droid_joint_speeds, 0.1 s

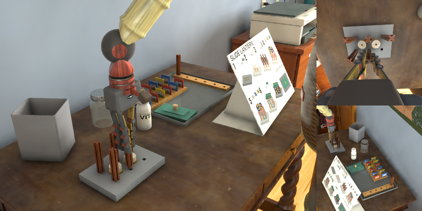R joints -26 53 28 58 0 41 48, 672 313 114, -1 0 -100, -38 -92 1, 15. Torso joints 399. Base. Camera 350 1041 629, 27 -85 -45, -96 -28 -3

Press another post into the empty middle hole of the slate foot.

[-0.01, 0.04, 0.01, -0.01, 0.00, -0.04, 0.01, 1.00, 0.000, 0.000, 0.000, 0.00]
